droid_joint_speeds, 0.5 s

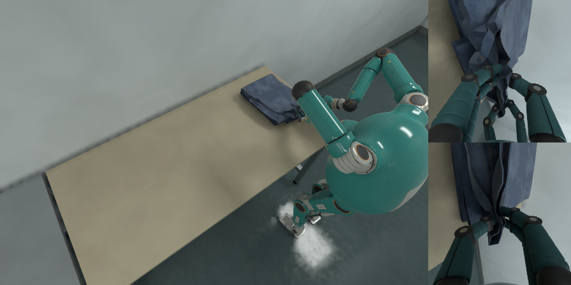R joints 97 58 -113 142 8 -84 122, 444 -144 120, 82 8 -56, 56 3 83, 0, tips 0 -10 146, 12 7 147, -12 7 147. L joints 119 22 -122 128 -160 82 142, 441 -29 125, 83 -26 -50, 48 -15 87, 0, tips 0 14 147, 12 -3 148, -12 -2 148. Torso joints 472. Base. Camera -20 960 1195, 43 -35 -83, -59 -81 3

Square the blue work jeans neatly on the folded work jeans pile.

[0.14, 0.10, 0.07, 0.06, 0.16, 0.05, -0.05, 1.00, 0.000, 0.000, 0.000, 0.000, 0.000, 0.000, 0.000, 0.000, 0.000, 0.13, 0.11, 0.06, 0.06, 0.11, -0.09, -0.06, 1.00, 0.000, 0.000, 0.000, 0.000, 0.000, 0.000, 0.000, 0.000, 0.000, 0.000, 0.000, 0.000, 0.000]
